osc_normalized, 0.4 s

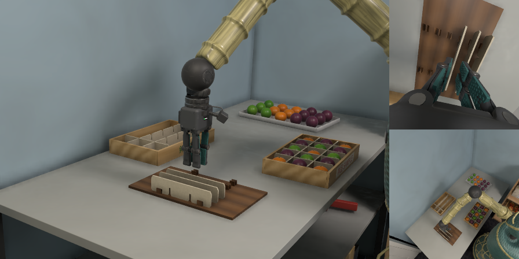R 676 135 882, 0 0 -100, 22 97 0, 20. Base. Camera 255 1309 1321, 33 -90 -28, -94 -35 3

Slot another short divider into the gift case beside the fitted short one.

[-0.009, 0.003, -0.101, 0.000, 0.000, 0.000, 0.64, 0.000, 0.000, 0.000]
